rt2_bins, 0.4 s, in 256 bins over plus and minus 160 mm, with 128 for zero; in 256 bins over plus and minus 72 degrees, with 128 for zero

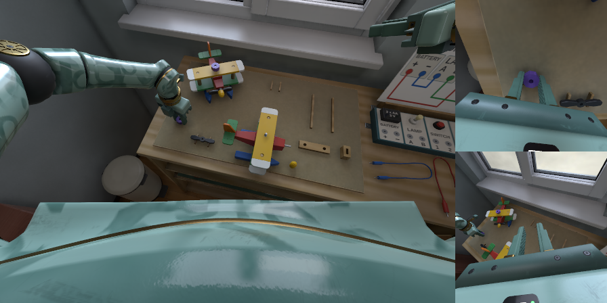R 491 -323 1180, 74 35 -57, 43 -90 -1, 24. L 510 182 825, 0 0 -100, -48 -88 0, 29. Base. Camera 104 0 1420, 41 0 -91, 0 -100 0

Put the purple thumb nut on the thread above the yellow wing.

0 128 128 128 128 128 128 200 128 127 143 128 128 130 253 128 128 128
